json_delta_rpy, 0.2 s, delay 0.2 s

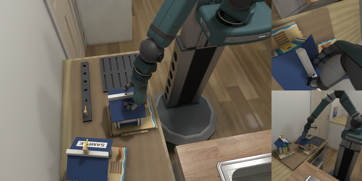R 290 -488 1060, -41 -48 -77, 87 3 -48, 38, tips 16 21 124, 21 76 125, 4 72 125. Base. Camera 716 -543 1741, -54 11 -83, 19 98 1

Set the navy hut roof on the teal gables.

{"arm": {"position": {"x": 0.5, "y": 0.0, "z": 16.7}, "grip": 0.38, "index": {"index_x": -0.3, "index_y": -2.8, "index_z": -0.4}}}
